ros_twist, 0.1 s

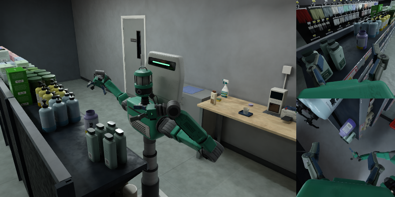R 358 -154 625, 50 82 -29, -81 31 -50, 116. L 393 391 646, 75 -65 -14, -64 -76 7, 116. Base. Camera 924 1295 1109, -54 -77 -34, -81 58 -1

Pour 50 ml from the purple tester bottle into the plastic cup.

right_twist: {linear: {x: 0.025, y: 0.154, z: -0.043}, angular: {x: -0.88, y: -0.86, z: -0.08}}
right_gripper: {position: 0.116}
left_twist: {linear: {x: -0.001, y: 0.004, z: -0.001}, angular: {x: 0.00, y: 0.00, z: 0.00}}
left_gripper: {position: 0.116}
cmd_vel: {linear: {x: 0.000, y: 0.000}, angular: {z: 0.00}}
